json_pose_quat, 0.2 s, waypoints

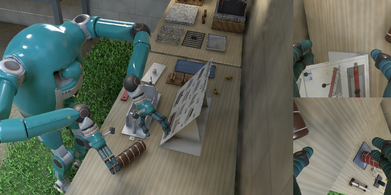R 570 -263 121, 62 -14 -77, 68 -41 61, 98, tips 0 -58 146, 12 57 147, -12 57 147. L 646 -28 137, 64 -16 -75, -76 -4 -64, 97, tips 0 58 146, 12 -56 147, -12 -56 147. Base. Camera 1001 -763 1066, -36 65 -67, 86 51 3
{"right": {"position": [0.570, -0.263, 0.121], "rotation": [0.233, 0.803, 0.492, 0.241], "gripper": 0.098, "thumb": [0.000, -0.058, 0.146], "index": [0.012, 0.057, 0.147], "middle": [-0.012, 0.057, 0.147]}, "left": {"position": [0.646, -0.028, 0.137], "rotation": [0.185, -0.657, 0.666, -0.301], "gripper": 0.097, "thumb": [0.000, 0.058, 0.146], "index": [0.012, -0.056, 0.147], "middle": [-0.012, -0.056, 0.147]}, "base": [0.000, 0.000, 0.000]}

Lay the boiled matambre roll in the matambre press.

{"right": {"position": [0.571, -0.263, 0.122]}, "left": {"position": [0.647, -0.028, 0.137], "index": [0.012, -0.057, 0.147], "middle": [-0.012, -0.057, 0.147]}}
